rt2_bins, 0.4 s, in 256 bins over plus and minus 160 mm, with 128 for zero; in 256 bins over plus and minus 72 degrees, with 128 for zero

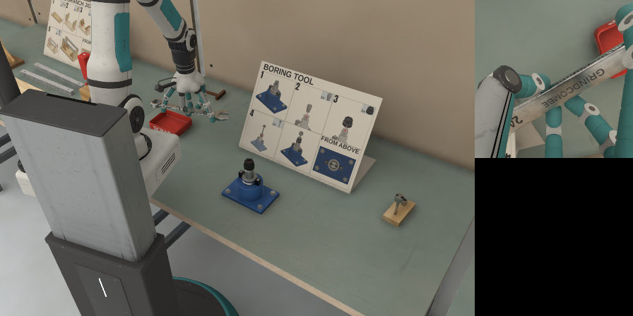R 433 5 971, 0 0 -100, 100 1 0, 23, tips 0 -20 146, 89 -29 145, 11 16 146, -11 16 147, -89 -29 145. Base. Camera -711 -674 1864, 70 32 -64, 38 -92 -5

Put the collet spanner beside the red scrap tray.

0 129 129 127 128 128 128 242 128 128 128 128 128 128 128 128 128 126 127 128 128 128 128 112 120 128
